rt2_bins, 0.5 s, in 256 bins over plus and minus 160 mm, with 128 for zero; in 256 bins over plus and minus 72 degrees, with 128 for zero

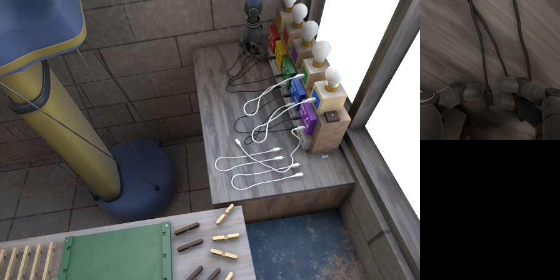R 834 -30 783, 6 2 -100, -30 95 0, 20, tips 0 -22 159, 15 21 160, -15 21 160. Camera 297 -1047 1683, 14 57 -81, 93 -36 -10

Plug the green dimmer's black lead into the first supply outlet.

0 130 129 128 128 128 128 239 128 130 128 128 121 127 128 125 127
